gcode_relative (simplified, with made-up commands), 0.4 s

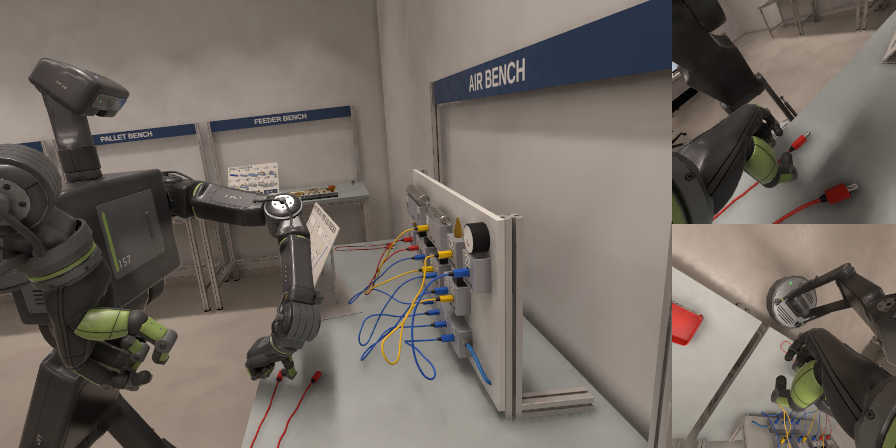R 375 -364 321, 67 28 -69, -73 12 -67, 15, tips 17 26 107, 17 68 108, 6 44 74, -10 40 66, -21 39 60. L 328 39 24, -2 23 -97, 96 -26 -8, 17, tips 17 -25 106, 17 -69 108, 7 -44 74, -10 -41 65, -21 -39 60. Base. Camera 639 -693 554, -18 95 -25, 98 16 -11

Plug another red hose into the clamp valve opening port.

T1 G91 G1 X0.0 Y0.0 Z0.0 A0.0 B0.0 C0.0 S14.8
T2 G91 G1 X-0.3 Y5.5 Z-5.9 A-0.2 B-0.6 C0.5 S16.8
